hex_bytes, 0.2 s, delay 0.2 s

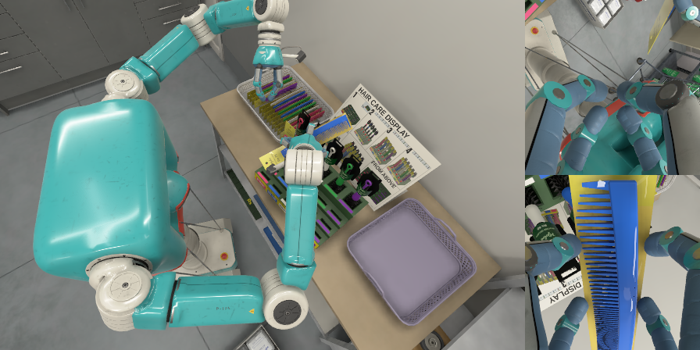R 134 570 393, 18 68 71, 23 -74 64, 63, tips 0 -38 122, 38 0 123, 0 38 122, -38 0 122. L 32 536 530, -1 76 -65, 74 -43 -52, 15, tips 0 14 123, 14 0 123, 0 -15 123, -15 0 123. Base. Camera 981, 3 89 46, 100 -4 0

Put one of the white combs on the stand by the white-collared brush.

8597A78B98116C62CE9E3800800800800800800800800800800800800A2963B82E87A8C6747DF4800800800800800800800800800800800800800800800
